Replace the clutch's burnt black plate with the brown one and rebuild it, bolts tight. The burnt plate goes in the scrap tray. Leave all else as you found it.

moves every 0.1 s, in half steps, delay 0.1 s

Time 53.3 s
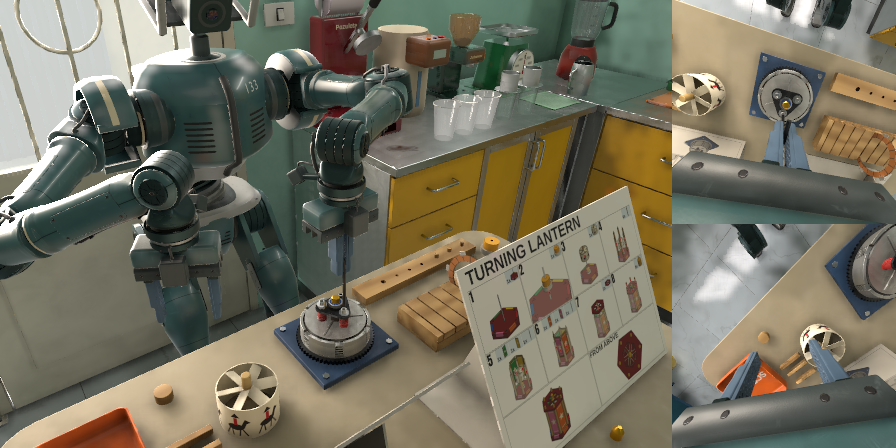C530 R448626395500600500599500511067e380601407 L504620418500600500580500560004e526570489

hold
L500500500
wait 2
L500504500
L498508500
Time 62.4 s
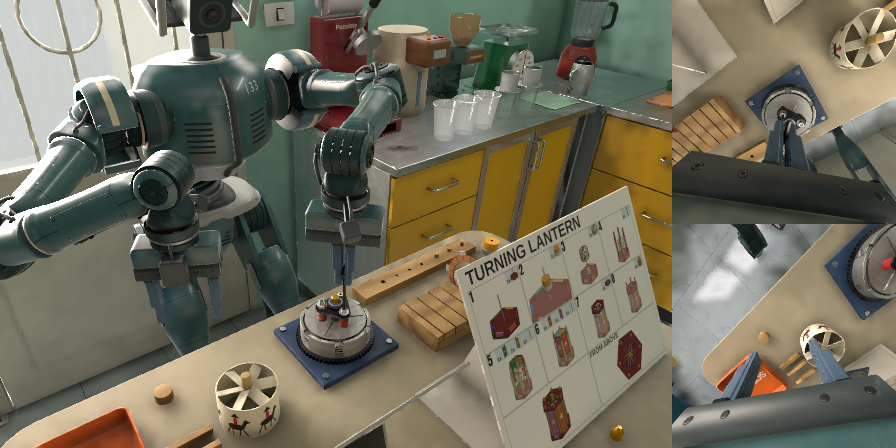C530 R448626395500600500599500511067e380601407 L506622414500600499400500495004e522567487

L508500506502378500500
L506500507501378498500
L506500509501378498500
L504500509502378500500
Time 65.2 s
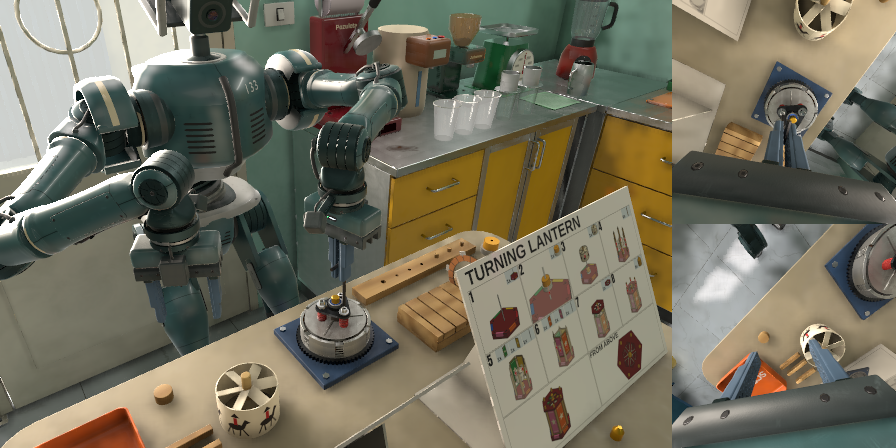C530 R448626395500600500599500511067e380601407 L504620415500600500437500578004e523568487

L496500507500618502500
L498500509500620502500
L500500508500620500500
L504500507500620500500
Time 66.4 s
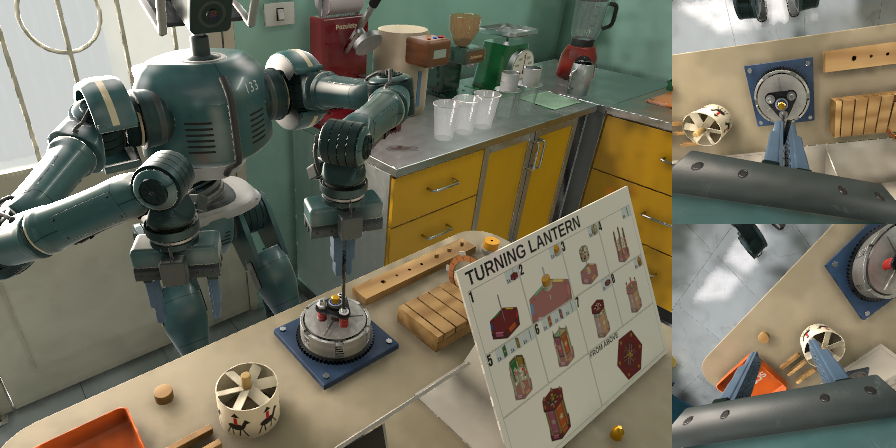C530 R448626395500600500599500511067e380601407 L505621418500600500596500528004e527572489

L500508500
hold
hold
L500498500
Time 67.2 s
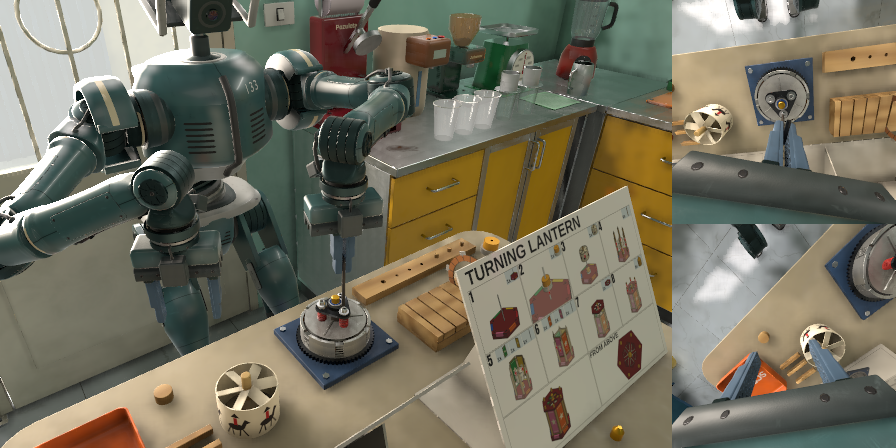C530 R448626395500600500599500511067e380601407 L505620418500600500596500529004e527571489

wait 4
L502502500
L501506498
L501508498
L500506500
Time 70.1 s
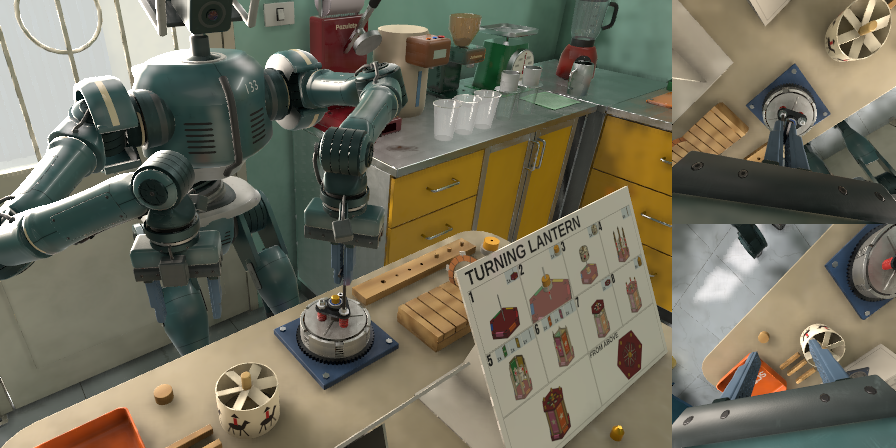C530 R448626395500600500599500511067e380601407 L506622414500600499400500505004e522567487

L509500504502378500500
L509500504500378498500
L508500506500380498500
L506500509502378500500
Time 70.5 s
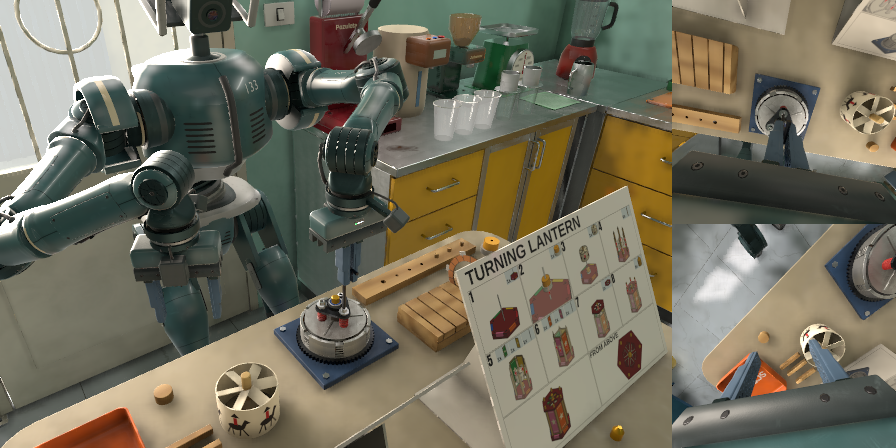C530 R448626395500600500599500511067e380601407 L507622415500600499433499426004e522565488

L504500509502378500500
L502500510501378498500
L500500510501378498500
L500500510501378498500e495478505
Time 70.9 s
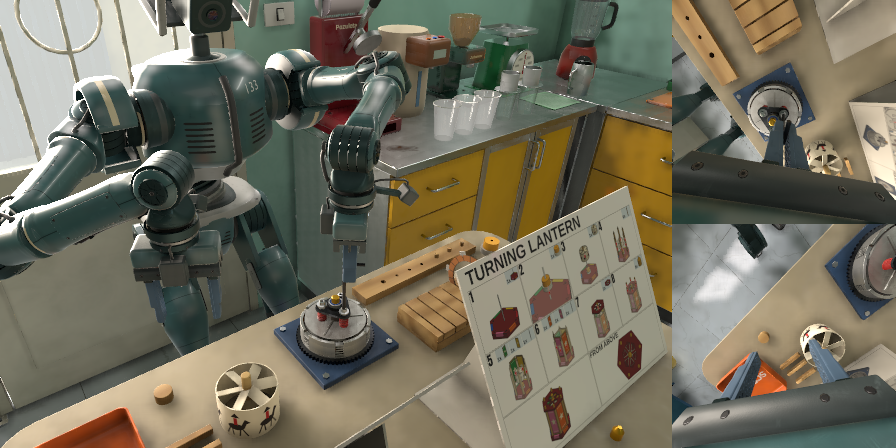C530 R448626395500600500599500511067e380601407 L507622416500600499516499401004e523562489

L498500509502378500500e493476506
L496500507502388500500e491478506
L497494505500438500500
L500488502502498500500
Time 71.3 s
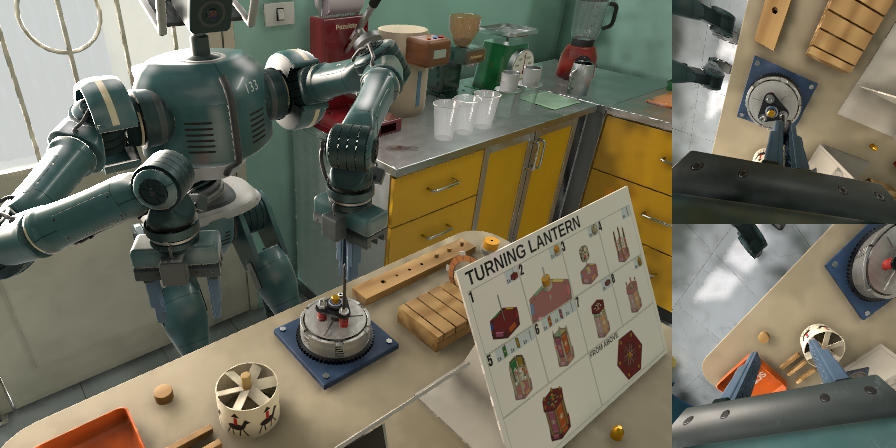C530 R448626395500600500599500511067e380601407 L507622418500600500577500436004e522558490

L503486497502556500500
L503492495500598500500
L502500491500616500500
L504500491500618500500
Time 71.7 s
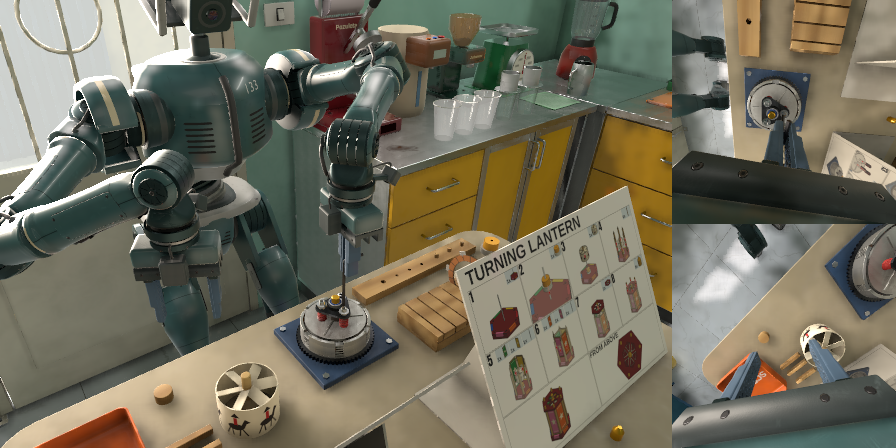C530 R448626395500600500599500511067e380601407 L508620417500600500528500404004e522560490

L500502492500620502500
L498500492500620502500
L496500491500620500500
L496500491498620500500
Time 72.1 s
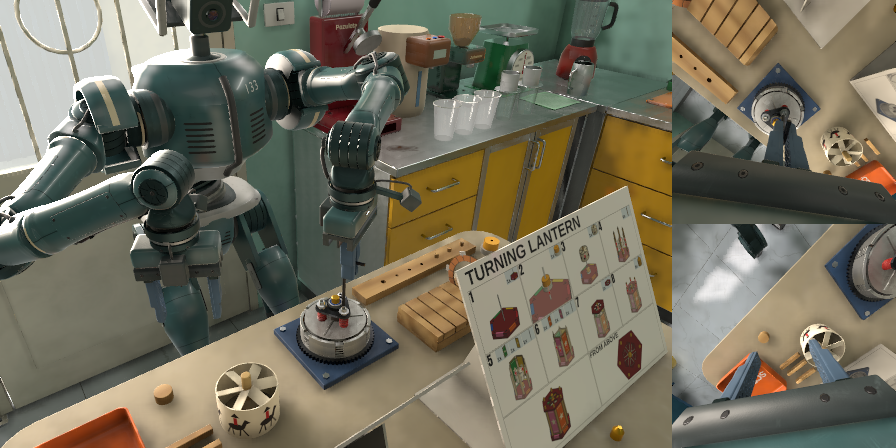C530 R448626395500600500599500511067e380601407 L507620415500600500444500417004e522564488

L494500493500620500500
L493500496500618502500
L491500498500620502500
L490500500500620500500
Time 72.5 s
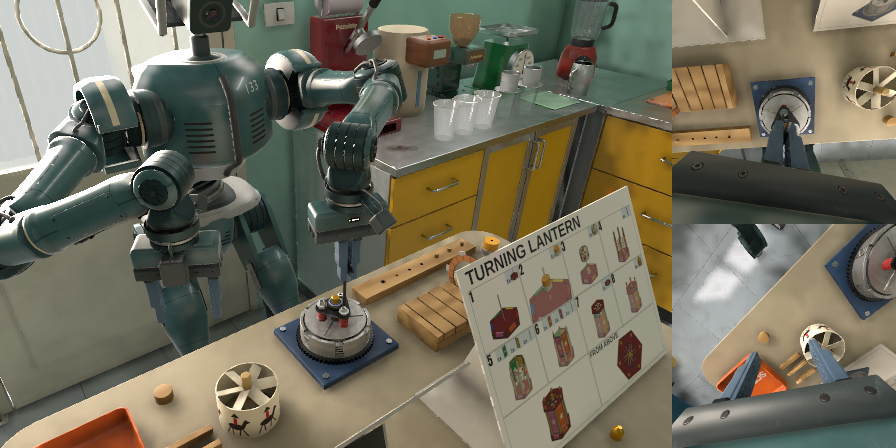C530 R448626395500600500599500511067e380601407 L506620414500600500401500489004e521566487

L490500502500620500500
L492500502500620502500
L493500504500620502500
L493500506500620500500
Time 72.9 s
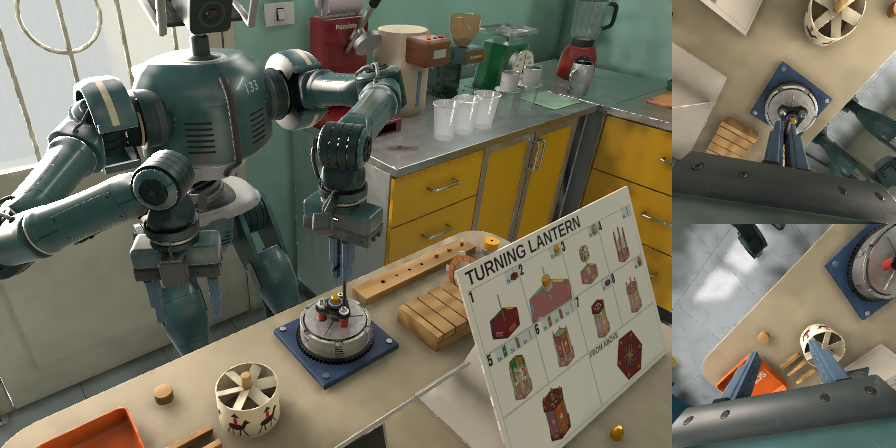C530 R448626395500600500599500511067e380601407 L504620415500600500428500570004e522568487

L496500507500620500500e507502504
L498500509500618502500
L500500508500618502500
L500500508500620500500
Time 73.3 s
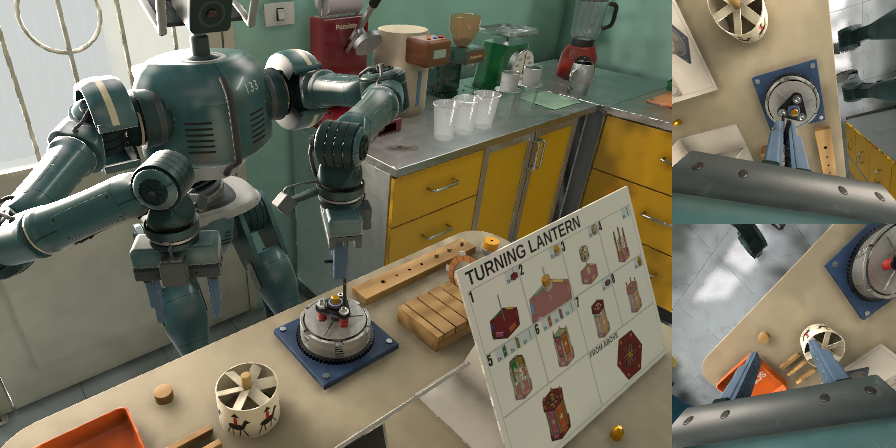C530 R448626395500600500599500511067e380601407 L504620416500600500508500600004e524569488

L502500508500620500500
L504500507500620500500
L506500507500620502500
L506500507502612501500
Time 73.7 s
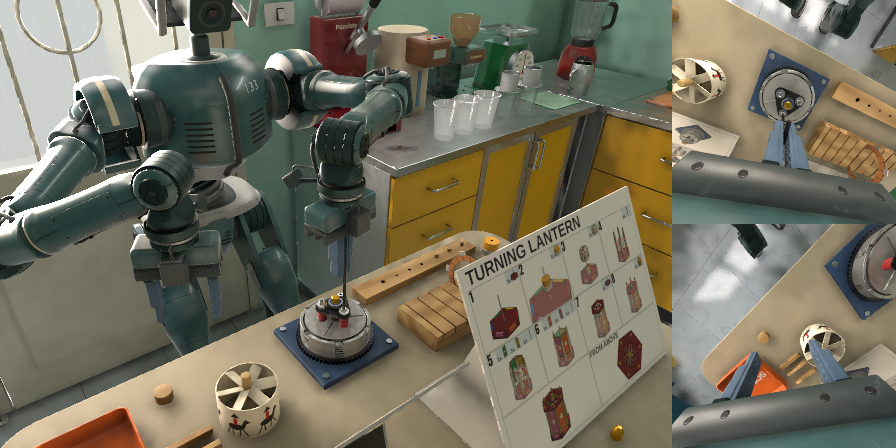C530 R448626395500600500599500511067e380601407 L504620418500600500582500558004e526571489

L505502503502570500500
L502504500500526498500
L500506500
L500506500
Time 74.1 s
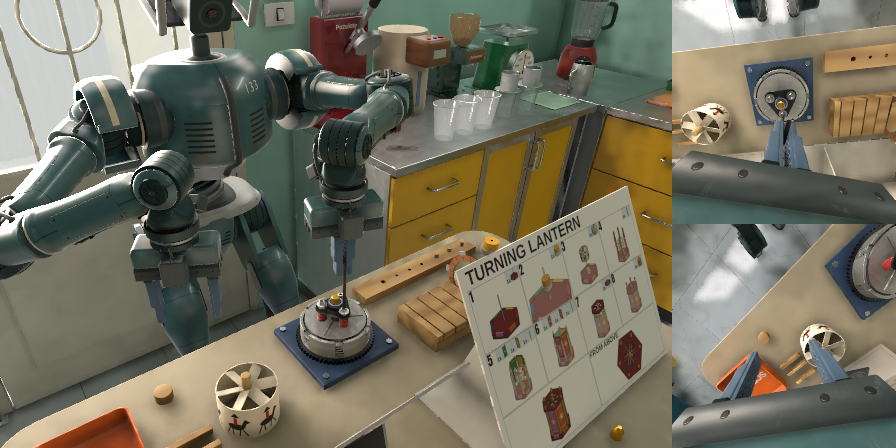C530 R448626395500600500599500511067e380601407 L505621418500600500596500529004e527572489

L500506500
L500506500
hold
L500502500
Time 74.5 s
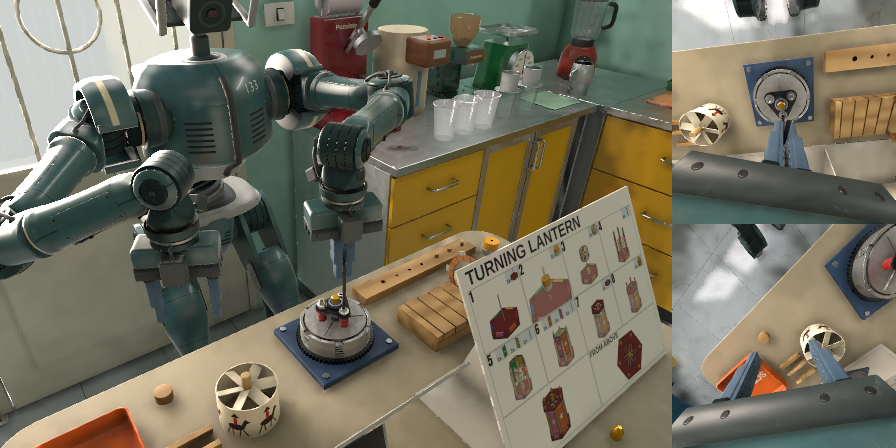C530 R448626395500600500599500511067e380601407 L505622418500600500595500530004e527572489

hold
hold
L498500499500452500500e495492497
L493500498500402500500
L495500495500380500500
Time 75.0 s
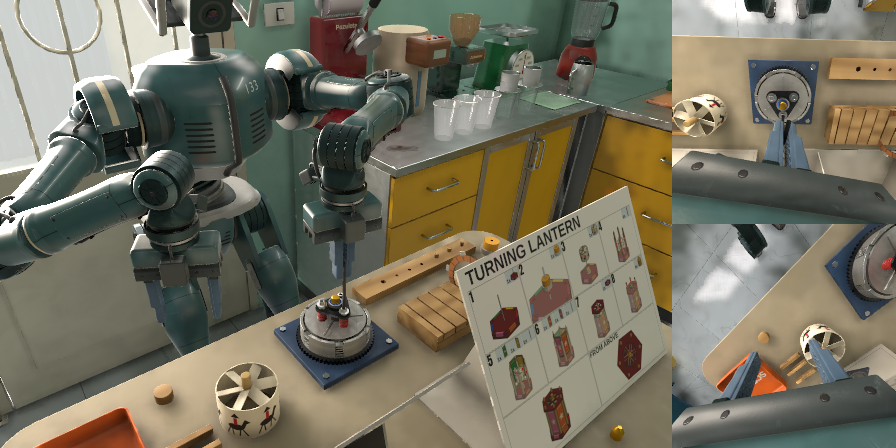C530 R448626395500600500599500511067e380601407 L504622418500600500580500560004e526571489

L494500493500380500500
L498500492500378500500
L498500492500378500500
L502500491500378500500
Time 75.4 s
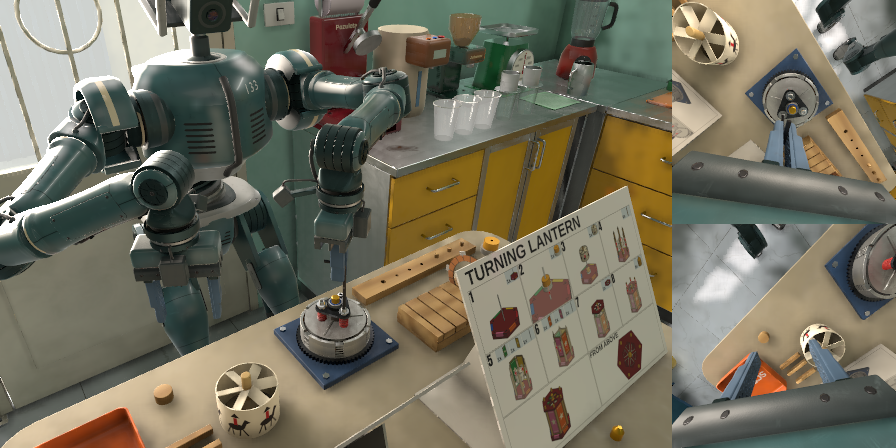C530 R448626395500600500599500511067e380601407 L503622416499600500504500600004e524570488

L502500493501378498500
L504500493501378498500e486484495
L507500494501378498500
L509500496500380498500
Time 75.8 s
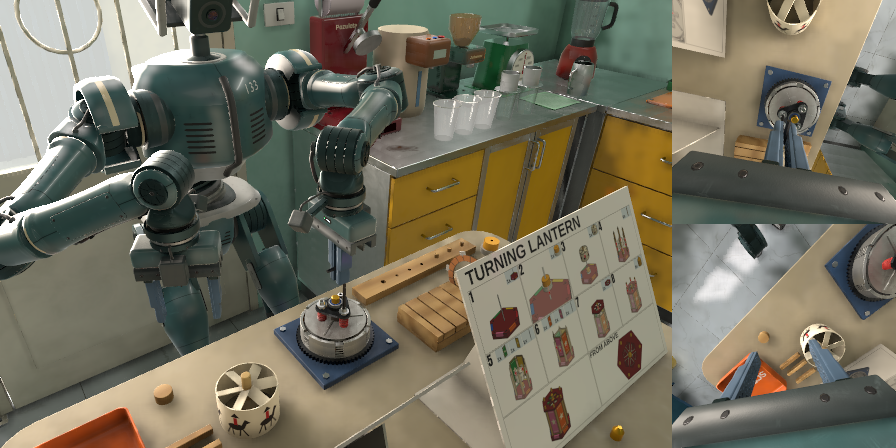C530 R448626395500600500599500511067e380601407 L504622414500600500425500566005e522568487

L510500498500380498500
L510500500500378500500
L509500502500378500500
L509500504501378498500
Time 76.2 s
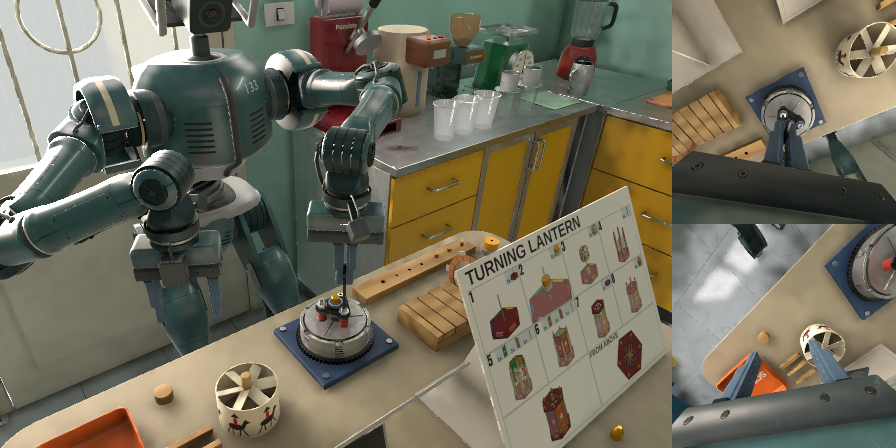C530 R448626395500600500599500511067e380601407 L506622414499600499401499483004e522567487

L507500504501378498500
L508500506502378500500
L506500509500378500500
L504500509500378498500
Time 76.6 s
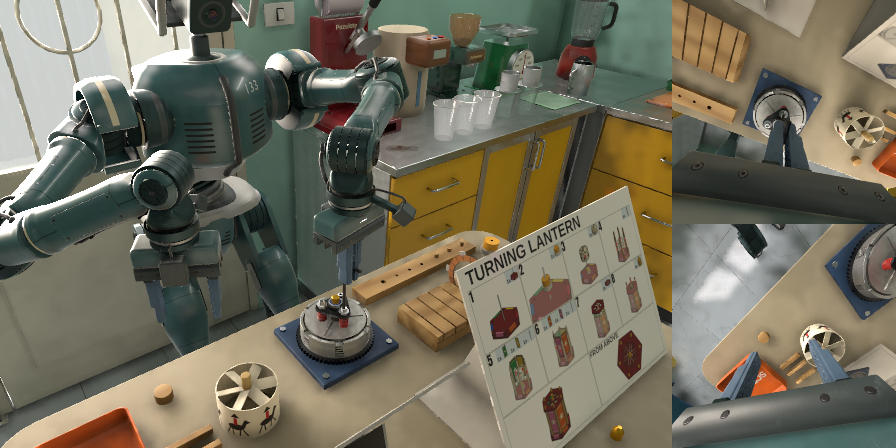C530 R448626395500600500599500511067e380601407 L507622415499600500451499413004e523564488

L502500510501380498500
L502500510502380500500
L500500510502378500500
L498500509501378498500e493478504
